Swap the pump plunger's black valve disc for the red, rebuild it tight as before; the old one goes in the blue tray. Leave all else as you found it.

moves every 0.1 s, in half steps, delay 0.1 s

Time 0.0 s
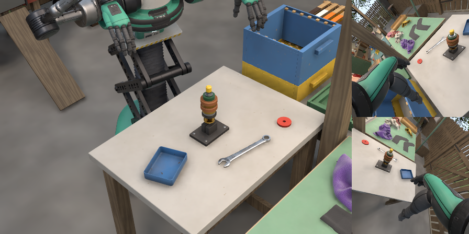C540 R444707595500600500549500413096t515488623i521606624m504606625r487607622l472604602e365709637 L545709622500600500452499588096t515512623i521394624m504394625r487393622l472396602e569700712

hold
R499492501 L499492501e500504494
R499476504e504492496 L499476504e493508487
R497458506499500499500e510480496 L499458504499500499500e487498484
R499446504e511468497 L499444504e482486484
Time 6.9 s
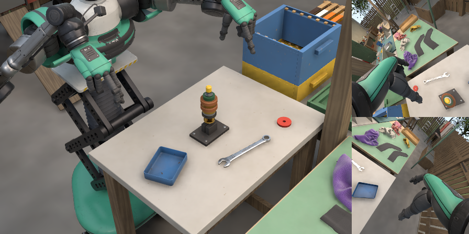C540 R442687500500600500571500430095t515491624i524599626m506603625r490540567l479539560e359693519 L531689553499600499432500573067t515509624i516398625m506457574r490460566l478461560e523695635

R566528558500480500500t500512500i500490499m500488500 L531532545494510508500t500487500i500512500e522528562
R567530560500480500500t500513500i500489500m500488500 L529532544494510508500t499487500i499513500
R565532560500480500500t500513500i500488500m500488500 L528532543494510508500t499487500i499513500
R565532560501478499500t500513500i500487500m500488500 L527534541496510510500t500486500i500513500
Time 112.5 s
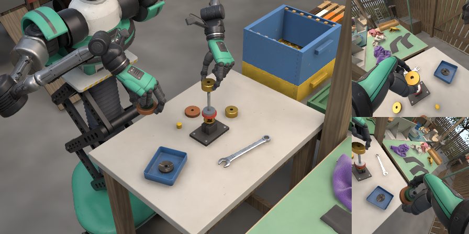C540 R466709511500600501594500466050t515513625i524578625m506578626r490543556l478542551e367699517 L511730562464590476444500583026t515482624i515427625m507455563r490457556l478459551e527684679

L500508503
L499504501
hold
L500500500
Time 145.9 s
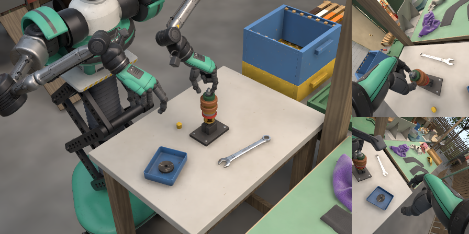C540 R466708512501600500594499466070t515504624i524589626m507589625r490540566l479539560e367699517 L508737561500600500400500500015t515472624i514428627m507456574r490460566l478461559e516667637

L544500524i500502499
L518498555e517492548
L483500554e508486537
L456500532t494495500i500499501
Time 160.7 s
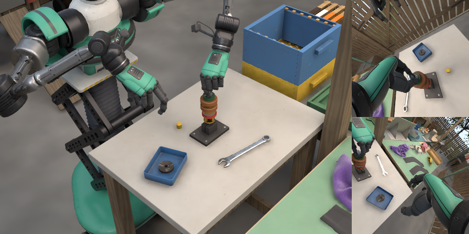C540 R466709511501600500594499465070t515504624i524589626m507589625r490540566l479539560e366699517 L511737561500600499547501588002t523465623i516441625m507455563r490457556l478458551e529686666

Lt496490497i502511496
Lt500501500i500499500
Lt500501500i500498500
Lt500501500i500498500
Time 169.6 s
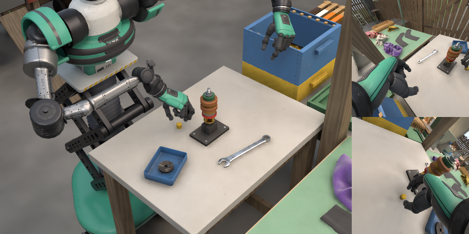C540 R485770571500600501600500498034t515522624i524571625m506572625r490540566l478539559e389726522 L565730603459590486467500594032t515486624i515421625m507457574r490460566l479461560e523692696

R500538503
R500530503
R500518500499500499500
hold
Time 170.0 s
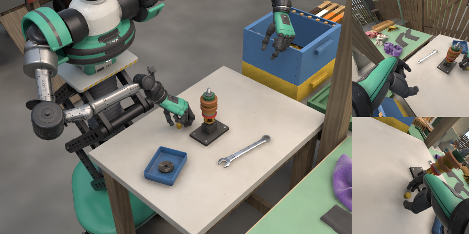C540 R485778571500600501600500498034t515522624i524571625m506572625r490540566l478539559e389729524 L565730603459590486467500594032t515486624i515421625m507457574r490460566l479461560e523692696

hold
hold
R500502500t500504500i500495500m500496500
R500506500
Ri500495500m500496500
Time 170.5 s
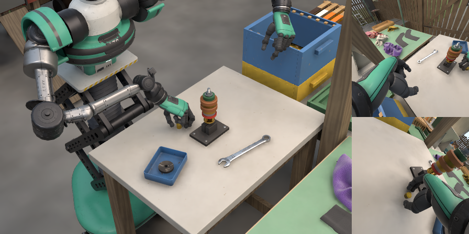C540 R485778571501600501600499498031t515524624i524569625m506570625r490540566l478539559e389729524 L565730603459590486467500594032t515486624i515421625m507457574r490460566l479461560e523692696

Rt500503500i500495500m500496500
Ri500495500m500496500
Rt500503500i500495500m500496500
Ri500495500m500496500
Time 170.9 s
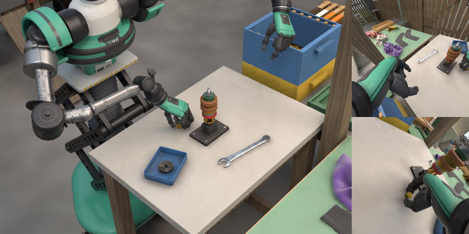C540 R485779571501600501600499498021t515527624i524563625m506565625r490540566l478539559e388730524 L565730603459590486467500594032t515486624i515421625m507457574r490460566l479461560e523692696

Rt500503500i500495500m500496500
Rt500503501i500495500m500496501
Rt500503501i500494500m500496501
Rt500499500i500498500m500495500
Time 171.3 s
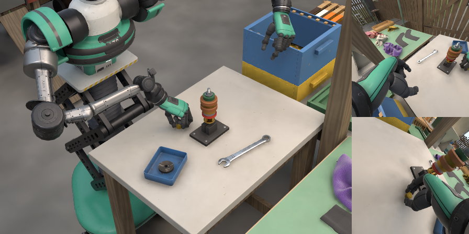C540 R485779571501600501600499498014t515530625i524558626m506560626r490540566l478539559e388730524 L565730603459590486467500594032t515486624i515421625m507457574r490460566l479461560e523692696

Rt500502499i500498499m500499499
Rt500511497i499495498m500496498r500500499
R499498499t501520494i498492497m500494497r500500497l501500498
R499486499t502524492i498489496m499490495
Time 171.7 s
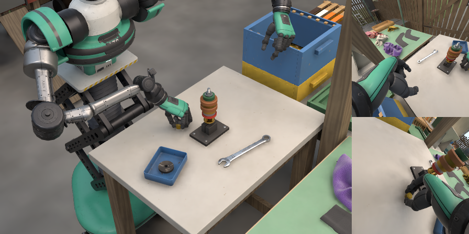C540 R485779571501600501600499498012t515531624i524556625m506559625r490540566l478539559e388730524 L565730603459590486467500594032t515486624i515421625m507457574r490460566l479461560e523692696

R500466500r500500497l501501497
R501438501m499489495r500500497
R504414499i497490496m500489495l501500498
R509396497t503520493r500500497l500500498
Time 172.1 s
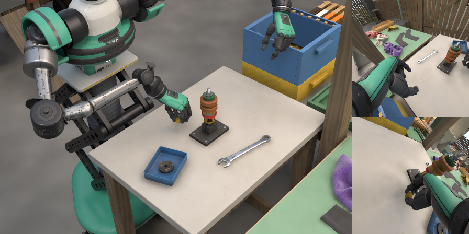C540 R485769571501600501600499498009t515533624i525555625m506559625r490540562l479540556e389727523 L565730603459590486467500594032t515486624i515421625m507457574r490460566l479461560e523692696

R511390497
R513388499t503518494i497491496m500490495r500500497l500500498e531458495
R514388497t503521493i497490496m499489495l500501498
R517388494r500501497l500501498
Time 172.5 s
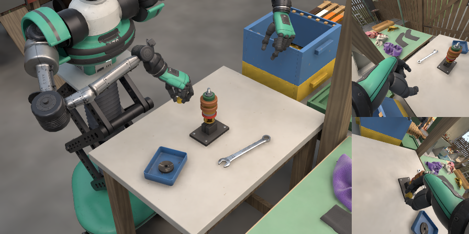C540 R487746571501600501600499498009t515533624i524555625m506559625r491540559l479540554e394718521 L565730603459590486467500594032t515486624i515421625m507457574r490460566l479461560e523692696

R523392492m499489495l500501498
R548414483
R575438474r499501499l500501499
R592468468
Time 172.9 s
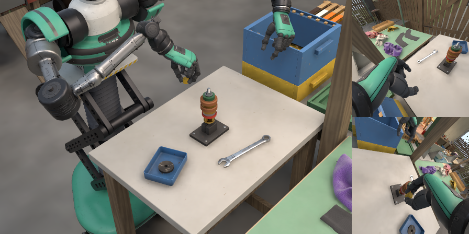C540 R495726568501600501600499498009t515533624i524555625m505559625r491541557l479541552e403708521 L565730603459590486467500594032t515486624i515421625m507457574r490460566l479461560e523692696

R592492468
R562518478t502520493r500502499
R528532489
R507528496
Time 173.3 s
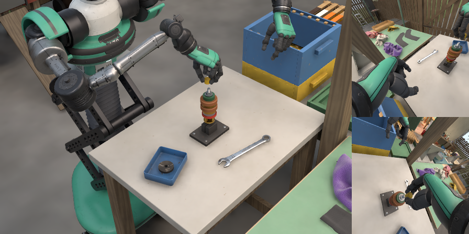C540 R511726563500600501600500498009t515533624i524555625m505559625r490542556l478542551e414704526 L565730603459590486467500594032t515486624i515421625m507457574r490460566l479461560e523692696

hold
hold
R500502500
hold
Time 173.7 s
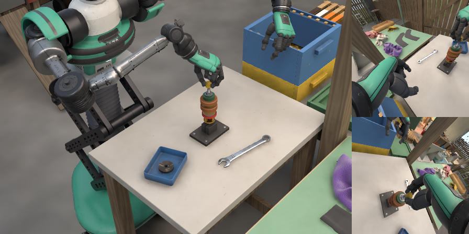C540 R511728562501600501600499498009t515533624i524555625m505559625r490543556l478542551e414706526 L565730603459590486467500594032t515486624i515421625m507457574r490460566l479461560e523692696

hold
R499500501499500499500
R497502503
R497504503497500497500
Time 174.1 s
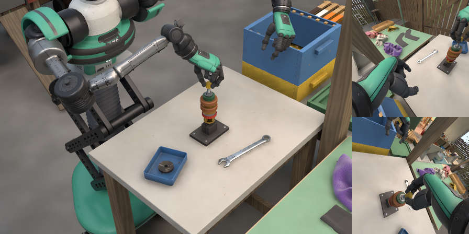C540 R511729562501600500600499498009t515533624i524555625m505559625r490543556l478542551e413706526 L565730603459590486467500594032t515486624i515421625m507457574r490460566l479461560e523692696

R500506503497500497500
R500508503
R499510501499500499500
R499510501
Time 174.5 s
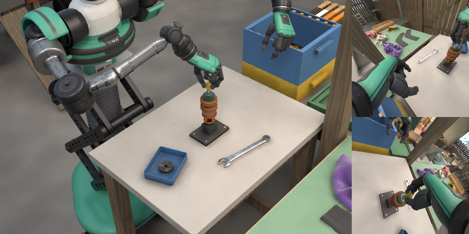C540 R511730563503600499600497498009t515533624i524555625m505559625r490543556l478542551e413707526 L565730603459590486467500594032t515486624i515421625m507457574r490460566l479461560e523692696

R500510500
R500508500
hold
hold
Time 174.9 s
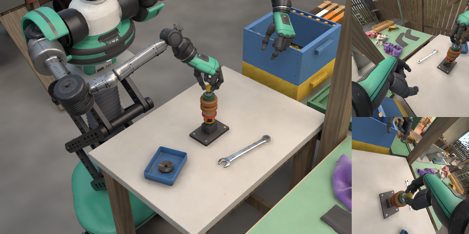C540 R511732563503600498600497498009t515533624i524555625m505559625r490543556l478542551e412708526 L565730603459590486467500594032t515486624i515421625m507457574r490460566l479461560e523692696

hold
R499506499t503524491i497487495m500487494
R500514500t503525490i497487494m500486493
R500516500
R500520500
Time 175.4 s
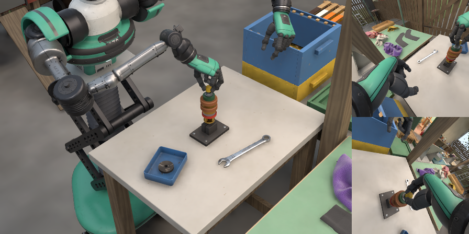C540 R511733563503600498600497498009t515533624i524555625m506559625r490543556l478542551e412708526 L565729603459590486467500594032t515486624i515421625m507457574r490460566l479461560e523692696

R499522499i497488495
R499524499
R499524499
hold
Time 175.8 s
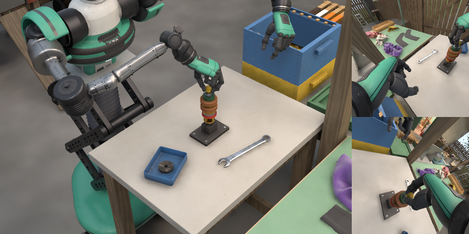C540 R511734563504600498600496498008t516533624i523554624m506558624r490543556l478542551e412709526 L565730604459590486467500594032t515486624i515421625m507457574r490460566l479461560e523692696

Ri498490496
hold
hold
R499510496
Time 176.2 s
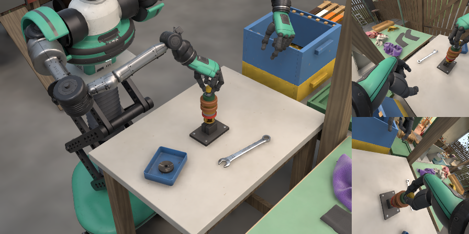C540 R511735563504600498600496499007t516534624i523553624m506559625r490543556l478542551e412709526 L565730604459590486467500594032t515486624i515421625m507457574r490460566l479461560e523692696

R497504494
R499498496t501525490
R499494496
R499494496
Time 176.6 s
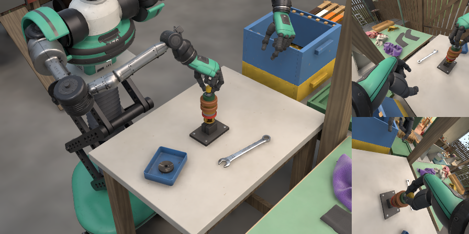C540 R511734563503600498600497499008t516534624i523553625m506559625r490543556l478542551e412709526 L565730603459590486467500594032t515486624i515421625m507457574r490460566l479461560e523692696

R499494496
hold
R499494496t500524490i499490496m499485492
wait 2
Rt499513496i498496499m500492497
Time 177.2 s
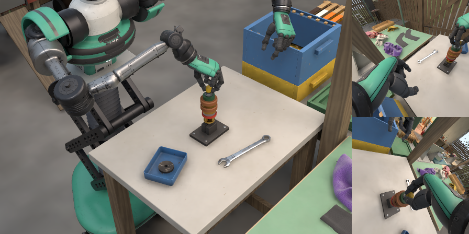C540 R511734563503600499600497499007t516534624i524553624m506560625r490543556l478542551e412709526 L565730603459590486467500594032t515486624i515421625m507457574r490460566l479461560e523692696

Rt500499500i499501500m500499500
Ri500502500m500501500
Rt500498500i499502500m500501500
Rt500498500i499502500m500502499
Rt500498500i499502500m500502500
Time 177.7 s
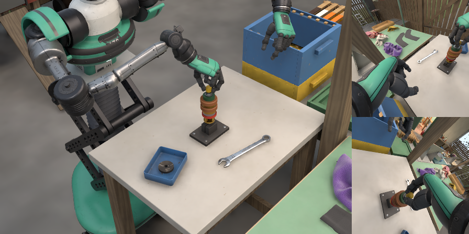C540 R511734563503600498600497498012t517532624i524556625m506562626r490543556l478542551e412708526 L565730603459590486467500594032t515486624i515421625m507457574r490460566l479461560e523692696

Rt499492500i500512499m500508499r500498504l500498502
Rt499491500i500517499m500509500l501497503
Rt499493500i500516499r500498507l501498505
Ri500506501m500503500
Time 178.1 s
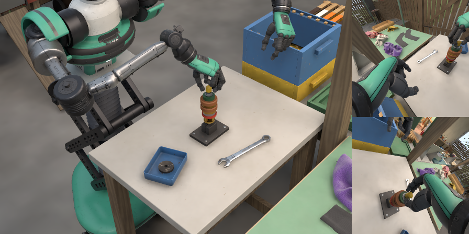C540 R511733563503600498600497498027t516525624i523566625m506568625r490541559l478540553e412708525 L565730603459590486467500594032t515486624i515421625m507457574r490460566l479461560e523692696

Rr500500504l500500503
Ri500497501r500500502
R499484499r500500502l500500502
R496456496r500500502e506486500
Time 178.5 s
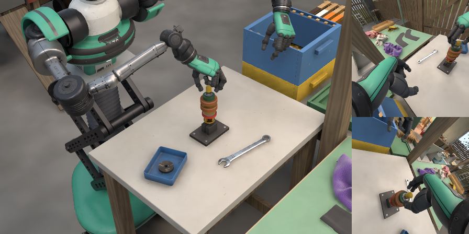C540 R511733563503600498600497498035t515522624i523572626m506571625r490541564l479539557e412708525 L565730603459590486467500594032t515486624i515421625m507457574r490460566l479461560e523692696

R480444480500504500500l500500502
R458456454501510501500
R441466432501512501500
R435472426501512501500
